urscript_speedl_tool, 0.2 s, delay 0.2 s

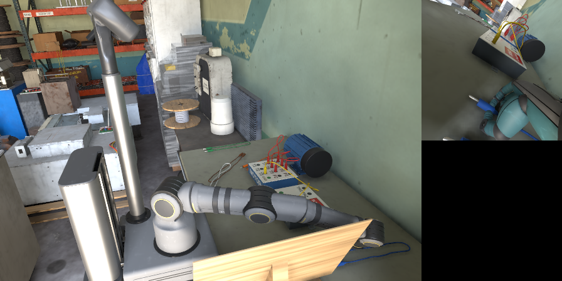R 368 767 742, -18 98 1, 4 0 100, 2, tips 15 28 90, 16 48 91, 6 37 54. Base. Camera 764, -2 41 91, 100 6 0

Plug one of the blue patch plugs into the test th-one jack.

speedl(in_tool([0.025, 0.041, -0.162, -0.02, -0.46, 0.02]), a=5)
rq_move(255)
set_thumb([-0.002, -0.015, 0.012])
set_index([-0.005, 0.022, 0.019])
set_middle([0.000, 0.003, -0.006])
set_base([0.000, 0.000, 0.00])
